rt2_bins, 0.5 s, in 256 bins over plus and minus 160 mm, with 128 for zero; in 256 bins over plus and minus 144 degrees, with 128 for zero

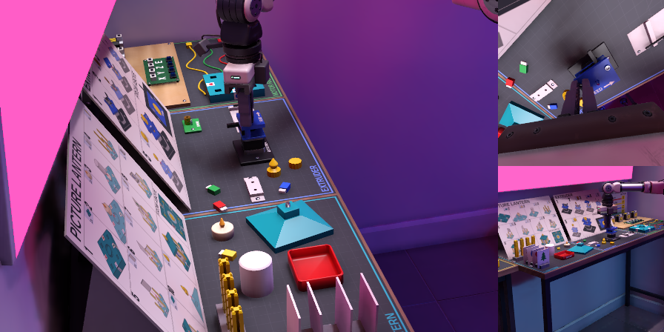R 734 75 88, 1 0 -100, -19 -98 0, 7. Camera 614 1486 763, 8 -87 -48, -100 -5 -7

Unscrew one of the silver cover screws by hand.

0 128 128 128 128 128 182 255
